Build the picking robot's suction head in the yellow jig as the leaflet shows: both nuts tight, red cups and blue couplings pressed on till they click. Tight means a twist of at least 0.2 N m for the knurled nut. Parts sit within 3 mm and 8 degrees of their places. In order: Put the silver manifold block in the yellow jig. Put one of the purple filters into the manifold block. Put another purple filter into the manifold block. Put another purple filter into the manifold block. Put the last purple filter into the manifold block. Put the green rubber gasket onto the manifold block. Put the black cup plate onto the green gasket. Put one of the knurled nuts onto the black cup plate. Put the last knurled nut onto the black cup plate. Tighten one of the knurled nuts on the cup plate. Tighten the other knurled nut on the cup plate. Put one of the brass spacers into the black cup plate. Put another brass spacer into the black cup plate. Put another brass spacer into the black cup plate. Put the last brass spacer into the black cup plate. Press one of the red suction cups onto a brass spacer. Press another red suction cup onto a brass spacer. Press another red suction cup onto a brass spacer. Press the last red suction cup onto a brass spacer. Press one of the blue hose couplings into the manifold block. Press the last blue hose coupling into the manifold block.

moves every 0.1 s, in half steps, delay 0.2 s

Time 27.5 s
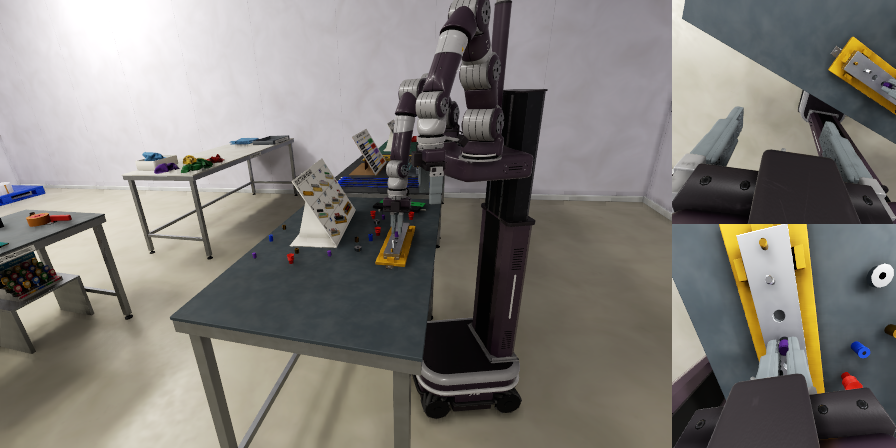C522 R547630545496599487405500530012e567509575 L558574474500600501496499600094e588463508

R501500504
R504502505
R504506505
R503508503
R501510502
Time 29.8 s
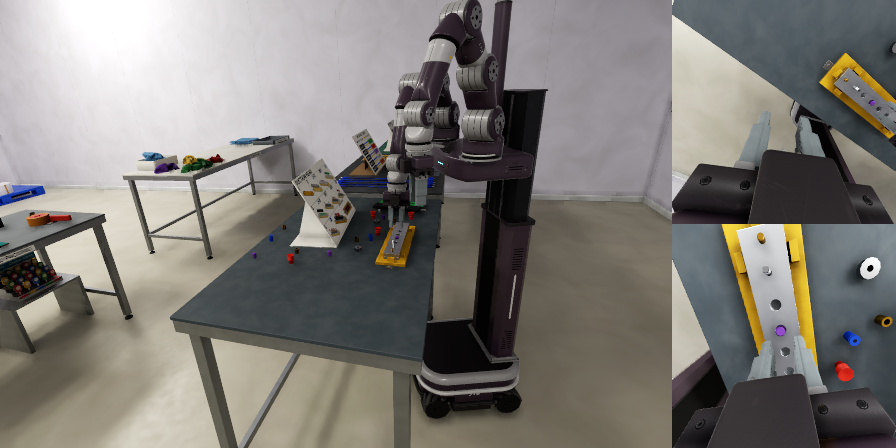C522 R547623551496599489405500530025e567502580 L548582482501600500480500598033e580467508

R497490609513500496500 L428552561501466504500
R498492613513500496500 L430550560501468504500
R499490611512500497500 L430550560501468502500
R498490611 L431552562501468502500
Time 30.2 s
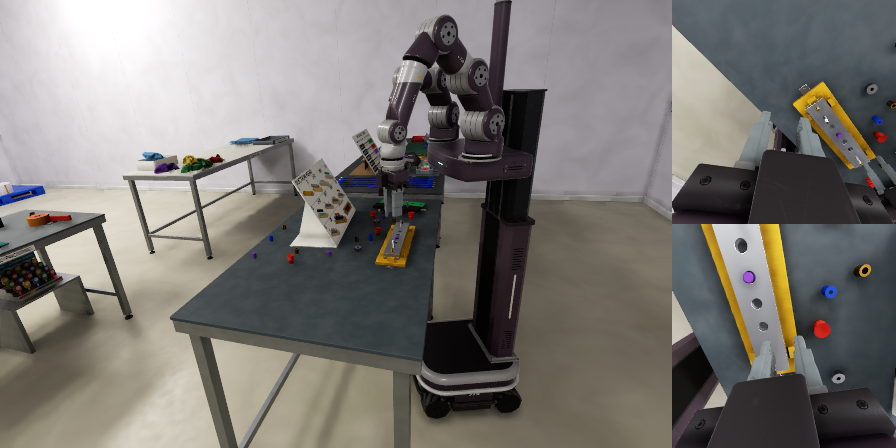C522 R545620573499600497404500530025e563496589 L533593494501600500457500590033e565476511

R497490609 L429552563501466502500
R497492609 L428550561501466504500
R497492609 L428552561501466504500
R497490609 L430552560501468502500
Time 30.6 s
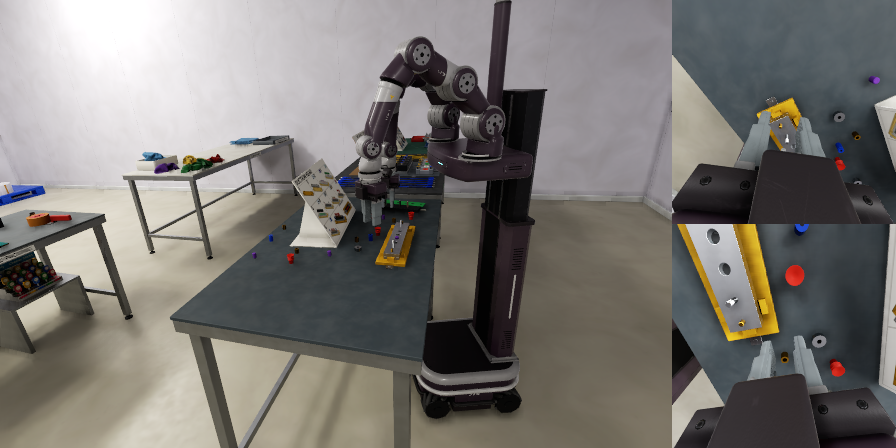C522 R544618595500600499404500530025e559493603 L517604507501600500436501577033e552487517

R496490607 L430550560501468502500
R498492601 L428550561501466504500
R499494588 L428552561501466504500
R500494565 L428552559501468502500
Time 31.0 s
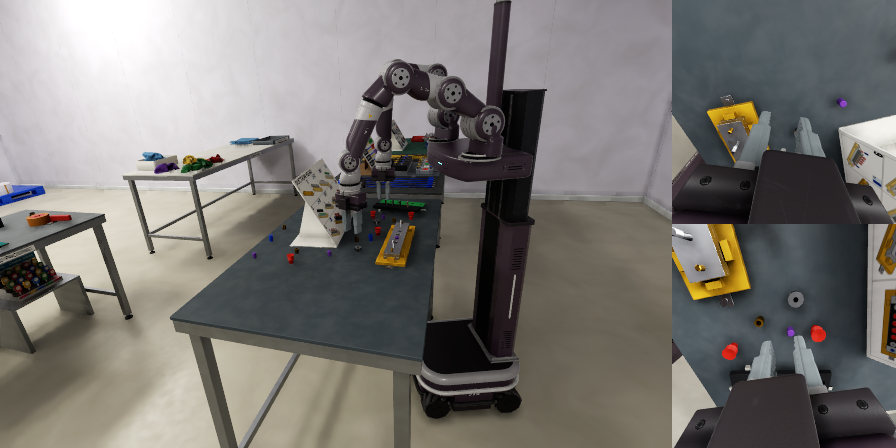C522 R543616617500600499404500530025e556490619 L502616519501600500419501559033e542501524

R502496541502500499500 L429552556501468502500
R502498520 L439550549501470502500
L450546542501474504500
L470538526501480504500
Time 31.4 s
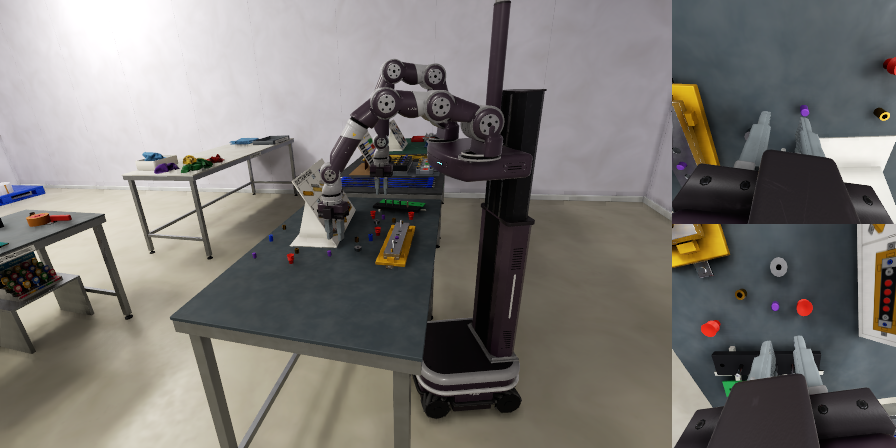C522 R543616626500600500404500530025e555489627 L488627531502600499408502539033e535518532

L488526510501488504500
L498514501501494502500
hold
hold
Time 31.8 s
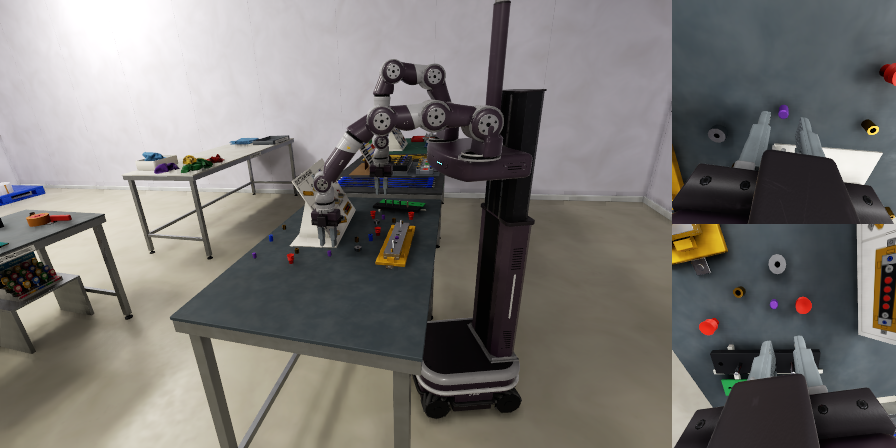C522 R543616626500600500404500530025e556489627 L484633534501600500404501529033e533527534

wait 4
L502498499
L501498498
hold
L502498499
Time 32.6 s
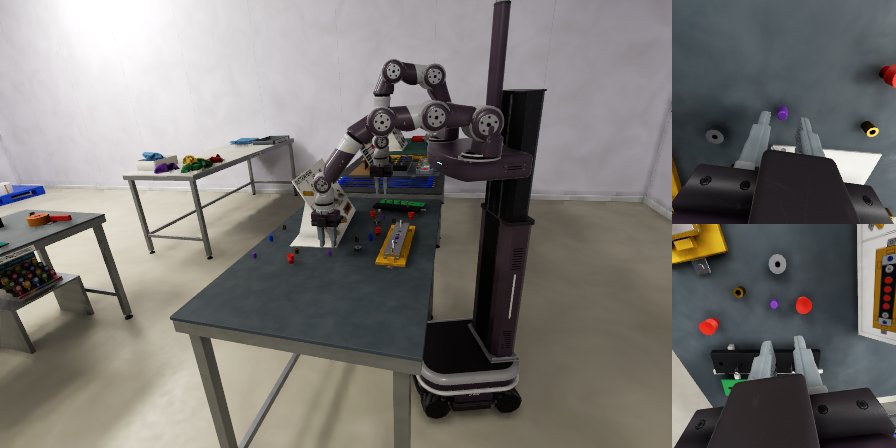C522 R543616626500600500404500530025e556489627 L483633534501600500404501529033e533527534

hold
L502500501
L504510501
L504522501
L504528501501500502500
L502528501
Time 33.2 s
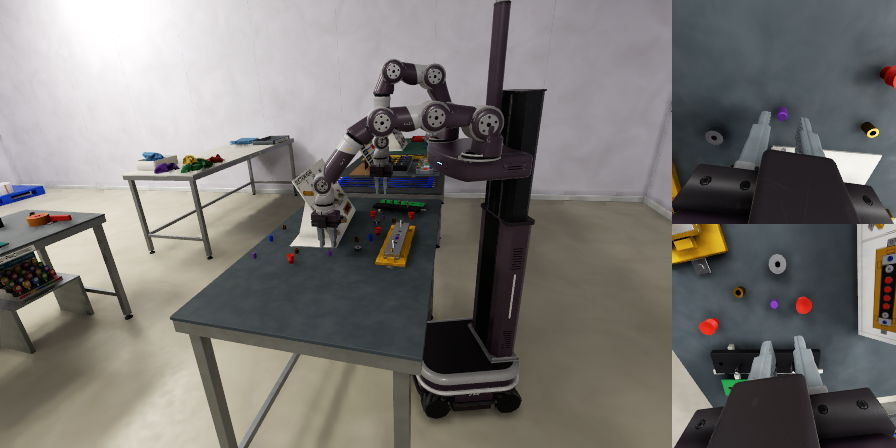C522 R543616626500600500404500530025e556489627 L484635534501600500404501529033e533529534

L502516501
hold
L502498499
hold
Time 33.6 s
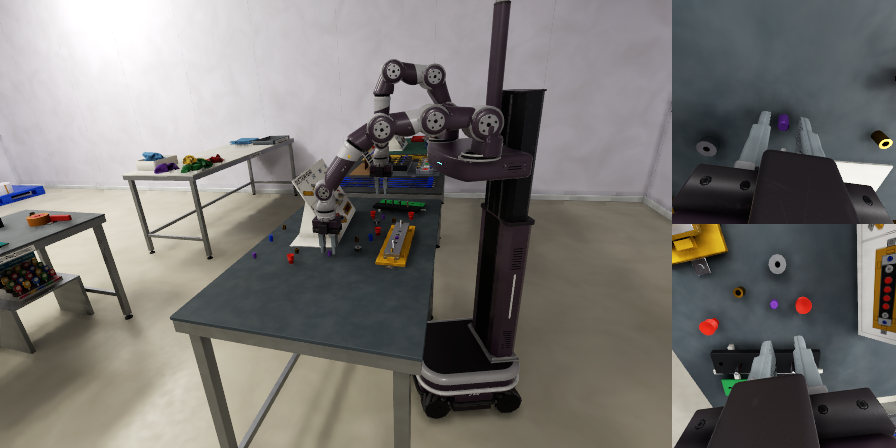C522 R543616626500600500404500530025e556489627 L484640534500600500404500529033e533533534

L502498499500500500467
hold
hold
hold
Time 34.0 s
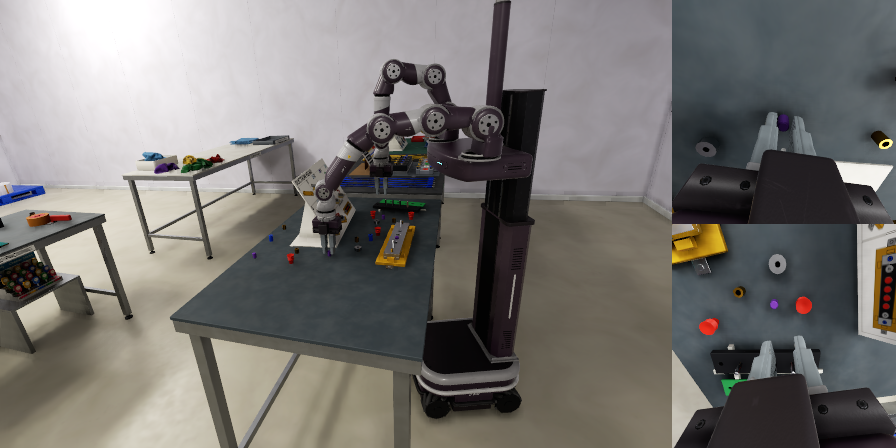C522 R543616626500600500404500530025e556489627 L484640534500600500404500529012e533533534

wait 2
L502486499
L504470499
L504446501
L511428501
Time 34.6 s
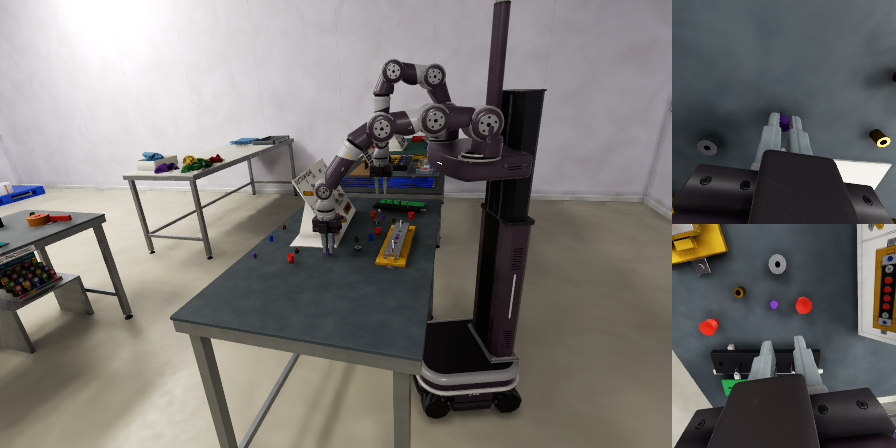C522 R542616626500600500404500530025e556489627 L484637534500600500404500529012e533530534

L530432502
L552450501
L580474501
L601492503
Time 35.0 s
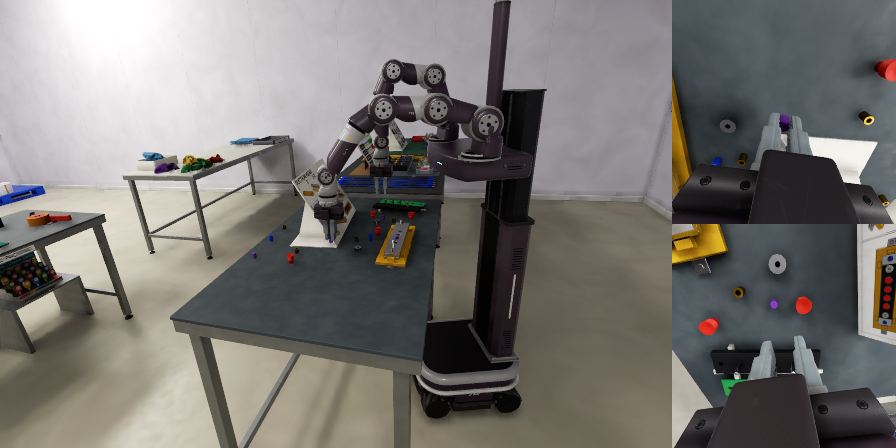C522 R543616626500600500404500530025e556489627 L489625534499600500404499529012e536514534

L612500504
L614500504
L613500502
L611502502
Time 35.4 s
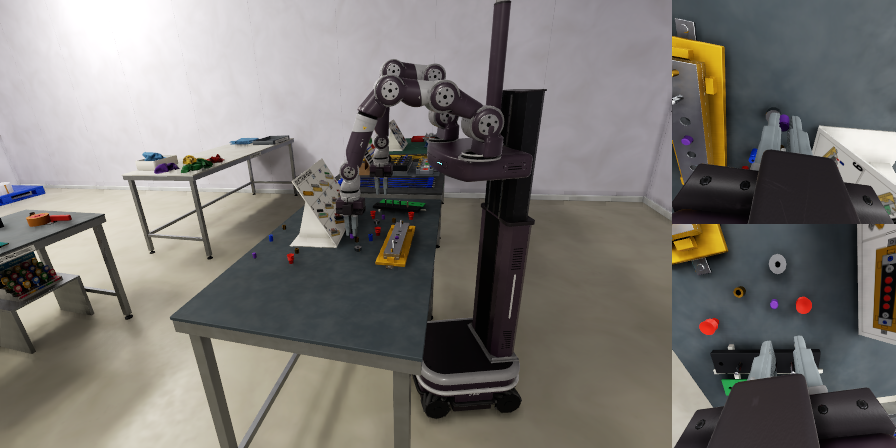C522 R543616626500600500404500530025e556489627 L511624535499600500404499529012e541503535

Re502500499 L614502504e511478503
L609502503
L593508504
L571518502
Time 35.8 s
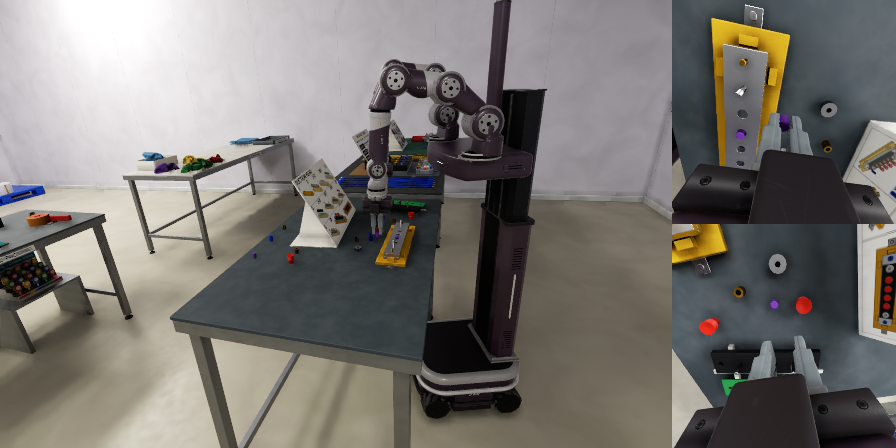C522 R543616626500600500404500530025e556489627 L534624535499600500404499529012e544497535

R502498499 L542522502
L519524501
L506516500
hold
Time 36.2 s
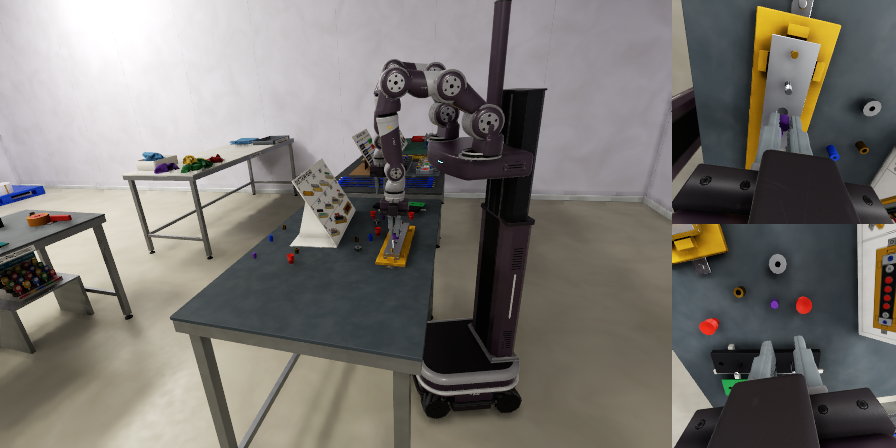C522 R543616626500600500404500530025e556490627 L544629536500600500404500529012e544501536

hold
hold
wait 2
L501502498
L501506498
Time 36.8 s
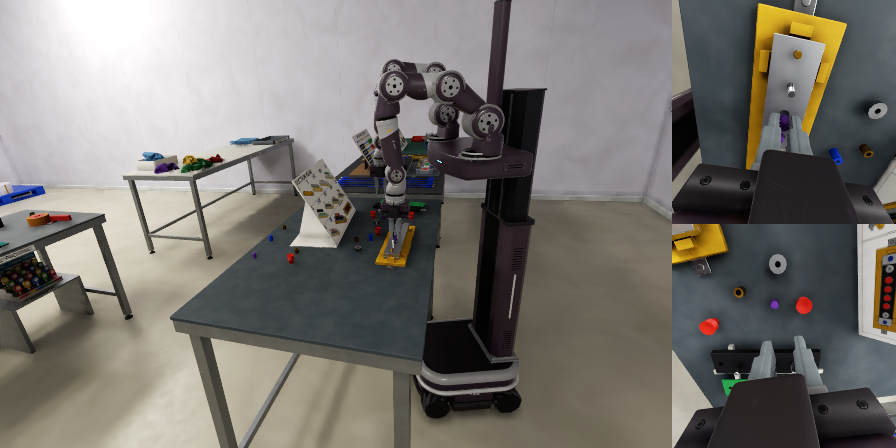C522 R543616626500600500404500530025e556490627 L544630536500600500404500529012e543502536

L502510499
L502514499
L502514499
L502514499
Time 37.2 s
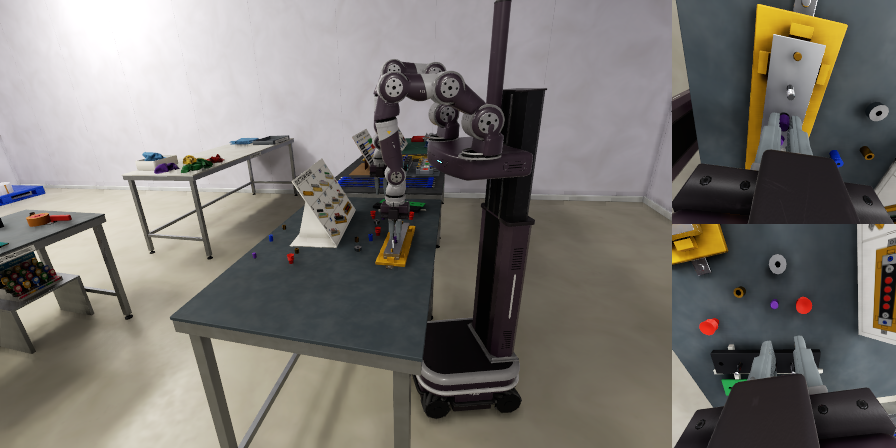C522 R543616626500600500404500530025e556490627 L544631536500600500404500529012e542505536

L502508501
hold
hold
hold
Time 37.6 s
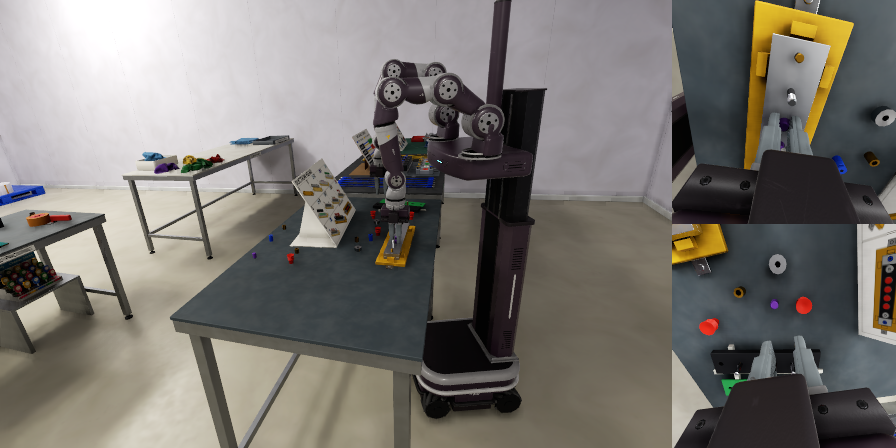C522 R543616626500600500404500530025e556490627 L544634536500600500404500529012e542507536

L502498499500500500512
hold
hold
hold
hold
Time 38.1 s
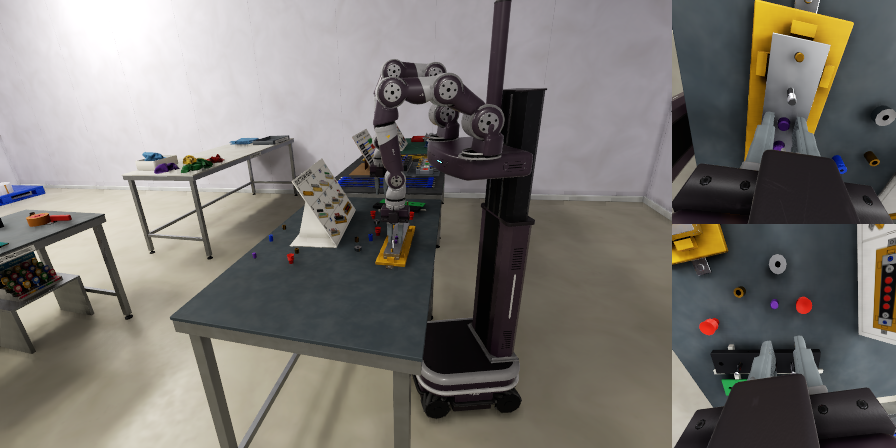C522 R543616626500600500404500530025e556490627 L544634536500600500404500529024e542507536

hold
L502488499
L500474500500500500508
L491458497500498500500
L475452493500496500500
L447466484500492500500
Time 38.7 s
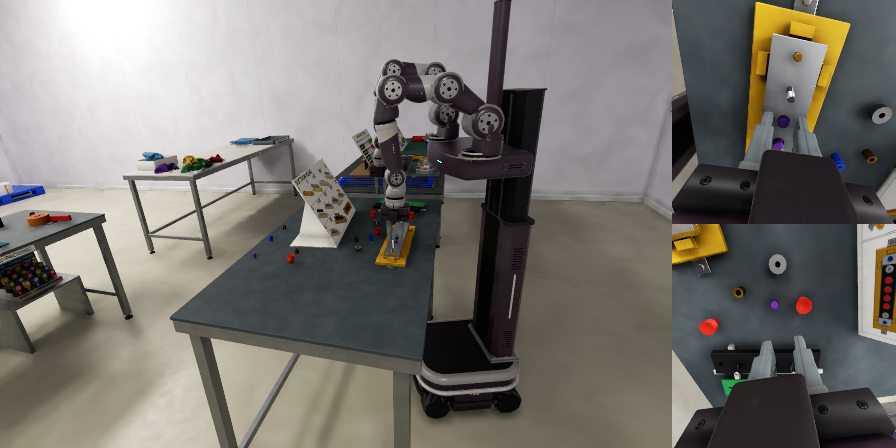C522 R543616626500600500404500530025e556490627 L544630536500600500404500529032e544502536

L424486477500488500500
L409498467500486500500
L405504459500486500500
L409506448500486500500
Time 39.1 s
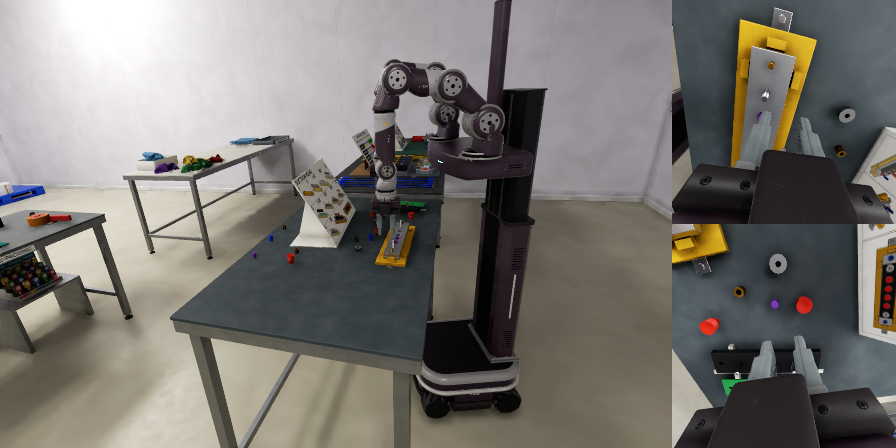C522 R543616626500600500404500530025e556490627 L531625532500600500403500523032e543499531

L415504440501486502500
L418504435501486502500
L417504433499486502500
L417506433498484501500
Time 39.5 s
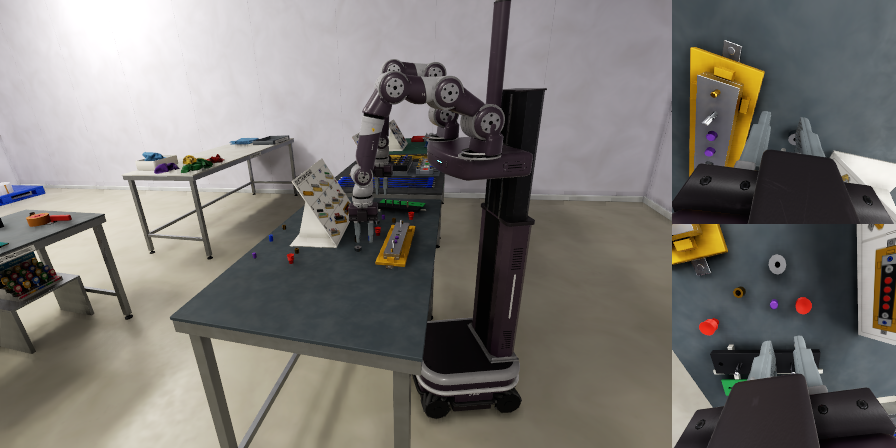C522 R543616626500600500404500530025e556489627 L512626520501600501401500512032e540506523

L420506434498484501500
L427504436499486502500
L435504444499488502500
L453502462499492502500
